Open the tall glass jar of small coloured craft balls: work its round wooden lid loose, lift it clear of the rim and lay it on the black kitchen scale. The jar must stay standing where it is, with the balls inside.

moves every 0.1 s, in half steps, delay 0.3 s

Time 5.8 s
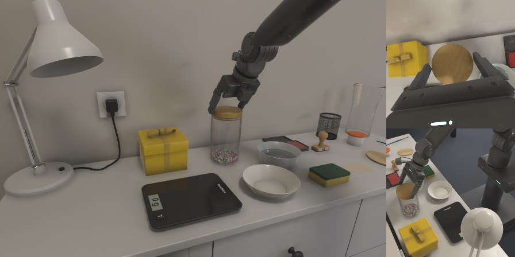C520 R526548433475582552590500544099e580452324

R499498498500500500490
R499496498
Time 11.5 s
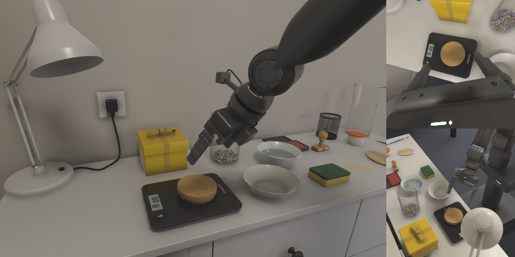C520 R509556370460582541571500571110e586441295

hold
hold
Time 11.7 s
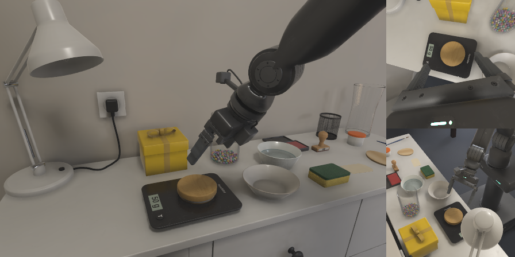C520 R509556370460582541571500571110e586441295

hold
hold
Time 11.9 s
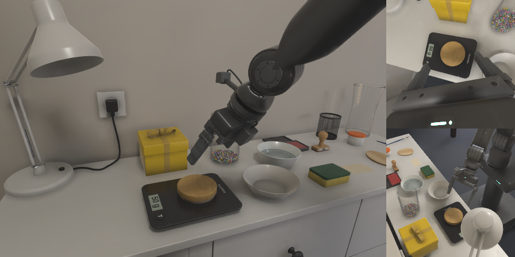C520 R509556370459582541571500571110e586441295

hold
hold
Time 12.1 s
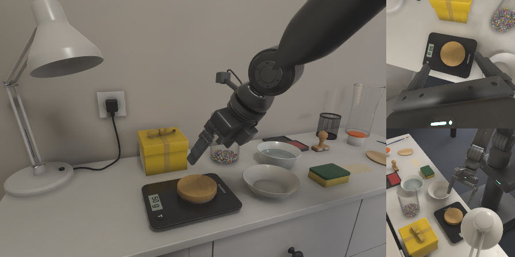C520 R509556370459582541571500571110e586441295

hold
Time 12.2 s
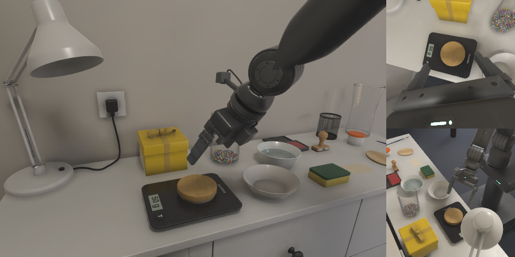C520 R509556370459582541571500571110e586441295

hold
hold
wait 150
done
